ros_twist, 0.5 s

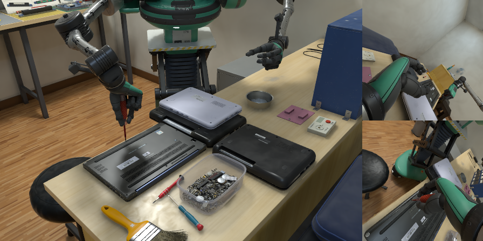R 528 -227 94, 18 -2 -98, -88 44 -17, 9, tips 17 33 124, 25 58 125, 7 56 125, -10 43 56, -22 42 51. L 363 211 207, 37 -93 -2, -93 -36 -3, 42, tips 15 -18 124, 23 -75 126, 6 -75 125, -10 -40 66, -21 -39 60. Base. Camera 1373 -137 584, -85 8 -51, 11 99 -2

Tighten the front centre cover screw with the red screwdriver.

right_twist: {linear: {x: -0.003, y: -0.003, z: -0.007}, angular: {x: 0.00, y: 0.00, z: 0.00}}
right_gripper: {position: 0.001}
right_thumb: {thumb_x: 0.000, thumb_y: 0.000, thumb_z: 0.000}
right_index: {index_x: 0.000, index_y: 0.000, index_z: 0.000}
right_middle: {middle_x: 0.000, middle_y: 0.000, middle_z: 0.000}
right_ring: {ring_x: 0.000, ring_y: 0.000, ring_z: 0.000}
right_little: {little_x: 0.000, little_y: 0.000, little_z: 0.000}
left_twist: {linear: {x: 0.000, y: 0.000, z: 0.000}, angular: {x: 0.00, y: 0.00, z: 0.00}}
left_gripper: {position: 0.042}
left_thumb: {thumb_x: 0.000, thumb_y: 0.000, thumb_z: 0.000}
left_index: {index_x: 0.000, index_y: 0.000, index_z: 0.000}
left_middle: {middle_x: 0.000, middle_y: 0.000, middle_z: 0.000}
left_ring: {ring_x: 0.000, ring_y: 0.000, ring_z: 0.000}
left_little: {little_x: 0.000, little_y: 0.000, little_z: 0.000}
cmd_vel: {linear: {x: 0.000, y: 0.000}, angular: {z: 0.000}}
